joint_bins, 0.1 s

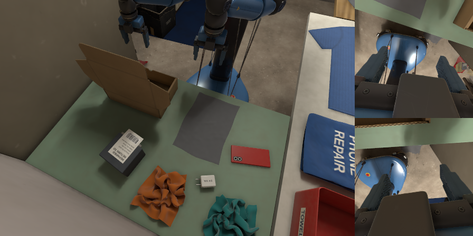R joints 33 6 108 0 -114 -33, 399 -424 139, 0 0 -100, 0 -100 0, 94. L joints -38 22 93 0 -115 38, 456 -72 179, 0 0 -100, 0 -100 0, 94. Torso joints 758. Base. Camera 1019 -20 702, -44 -16 -88, -29 96 -2

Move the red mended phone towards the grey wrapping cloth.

128 128 128 128 128 128 255 128 128 128 128 128 128 255 128 141 134 123
